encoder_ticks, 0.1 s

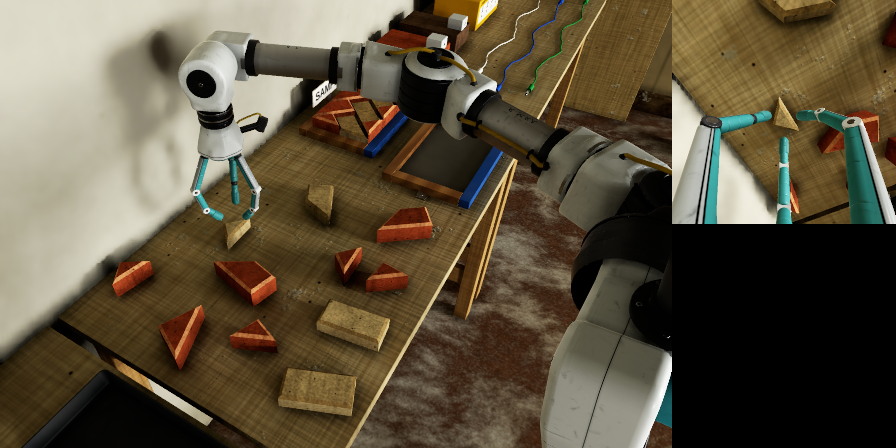R joints 104 17 -93 46 -85 93 82, 737 -87 72, -1 0 -100, -60 80 0, 44, tips 0 -29 199, 25 14 199, -25 14 199. Torso joints 233. Base. Camera 110 427 774, 43 -59 -69, -81 -59 0
3229,2244,986,2575,1077,3101,2979,44,0,-29,199,25,14,199,-25,14,199,233,0,0,2048

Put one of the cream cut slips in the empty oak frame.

3220,2231,984,2557,1071,3086,2969,45,0,-29,200,25,14,199,-25,14,199,233,0,0,2048
